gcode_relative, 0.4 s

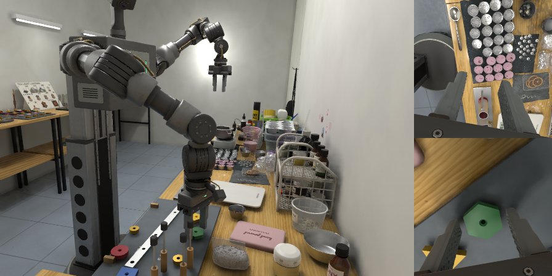R 568 -394 33, 0 0 -100, -28 -96 0, 56. L 400 350 370, 0 0 -100, 98 -18 0, 40. Base. Camera 803 -1037 461, -31 92 -24, 95 32 4

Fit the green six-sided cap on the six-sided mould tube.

T1 G91 G1 X0.5 Y-0.2 Z-3.7 A0.0 B0.0 C0.0 S16.1
